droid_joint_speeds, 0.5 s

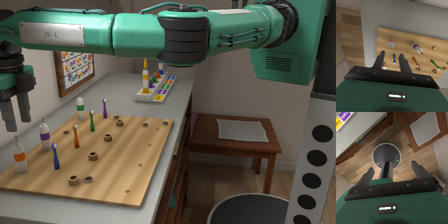R joints 117 46 -75 138 -52 98 -83, 302 -156 336, 0 0 -100, 0 -100 0, 110. L joints 93 85 -92 62 90 -92 0, 465 806 145, 0 -1 -100, 38 -92 1, 42. Torso joints 645. Base. Camera -154 1152 426, 49 -79 -38, -85 -53 2

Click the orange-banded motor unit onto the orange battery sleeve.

[0.00, 0.00, 0.00, 0.00, 0.00, 0.00, 0.00, 0.00, -0.05, -0.04, -0.01, -0.11, 0.03, 0.07, -0.07, 0.62, 0.000, 0.000, 0.000, 0.000]
